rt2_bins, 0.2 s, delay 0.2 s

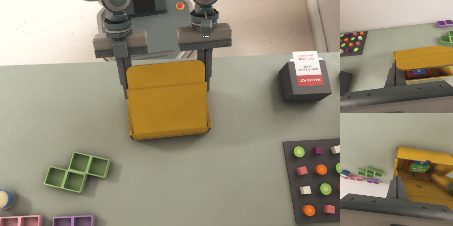R 639 -91 134, 66 -4 -75, 6 100 1, 2. L 651 117 134, 65 -3 -76, -4 -100 1, 2. Base. Camera 922 -28 899, -26 5 -96, 16 99 1

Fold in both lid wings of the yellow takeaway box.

0 126 128 122 127 115 129 254 127 127 122 127 114 127 246 128 128 128
